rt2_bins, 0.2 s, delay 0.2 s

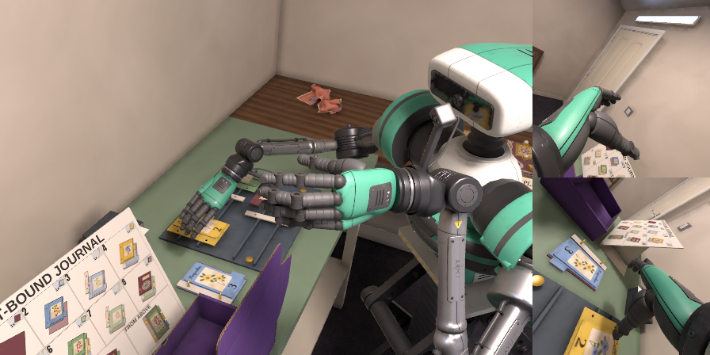R 509 -340 110, 33 -13 -93, 67 73 13, 96, tips -2 -10 121, 21 130 107, 4 130 108, -12 131 105, -30 123 86. L 499 179 610, 73 -67 -11, -68 -70 -22, 96, tips 15 12 123, 21 -106 124, 4 -106 125, -13 -107 122, -28 -104 102. Base. Camera 708 705 979, -27 -79 -56, -96 28 6

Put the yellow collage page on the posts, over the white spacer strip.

0 123 103 116 135 161 134 0 128 128 128 128 128 128 128 128 128 128 128 128 128 128 128 128 128 128 128 128 128 0 128 128 128 128 128 128 128 128 128 128 128 128 128 128 128 128 128 128
